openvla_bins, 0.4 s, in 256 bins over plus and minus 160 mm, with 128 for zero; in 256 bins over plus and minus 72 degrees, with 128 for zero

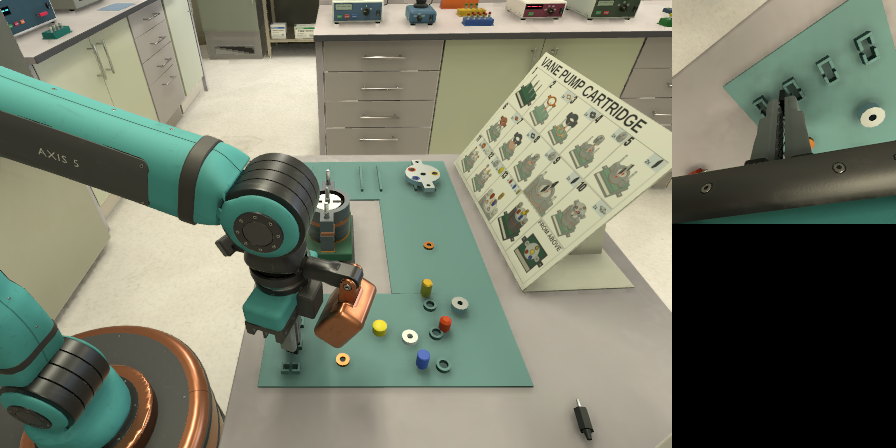R -61 155 541, 1 78 63, 34 -59 73, 4. Camera 496, -1 -78 -63

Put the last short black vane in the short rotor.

132 74 135 128 123 124 0
